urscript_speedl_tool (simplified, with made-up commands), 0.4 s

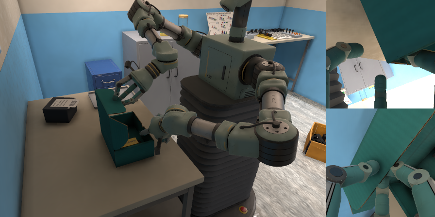R -154 389 731, -74 56 -37, 50 83 24, 2, tips 0 -11 145, 5 6 147, -5 6 146. L -25 538 748, -32 67 67, -90 0 -43, 52, tips 0 34 146, 29 -17 147, -29 -17 147. Base. Camera 602, 1 50 87, 100 -3 0

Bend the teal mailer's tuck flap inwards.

right: speedl(in_tool([-0.001, 0.005, 0.038, -0.38, 0.00, 0.00]), a=5)
right: rq_move(255)
right: set_thumb([0.000, -0.034, 0.023])
right: set_index([0.043, 0.026, 0.038])
right: set_middle([-0.042, 0.024, 0.037])
left: speedl(in_tool([0.002, 0.003, 0.001, 0.00, 0.00, 0.00]), a=5)
left: rq_move(166)
left: set_thumb([0.000, 0.000, 0.000])
left: set_index([0.000, 0.000, 0.000])
left: set_middle([0.000, 0.000, 0.000])
set_base([0.000, 0.000, 0.000])
